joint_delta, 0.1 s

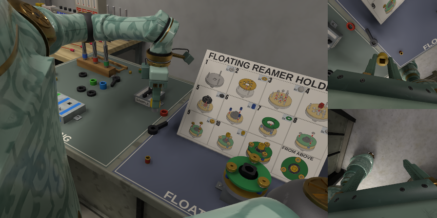R joints 92 -13 75 117 38 132 27, 321 -476 224, 0 0 -100, 0 -100 0, 110. L joints 50 72 -42 130 130 -128 -90, 344 329 151, -1 -1 -100, -13 -99 1, 29. Torso joints 383. Base. Camera 221 -260 526, 21 81 -55, 98 -19 8

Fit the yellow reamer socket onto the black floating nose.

R498500501500502500500500 L593378429448534406533472 T501 B500500500
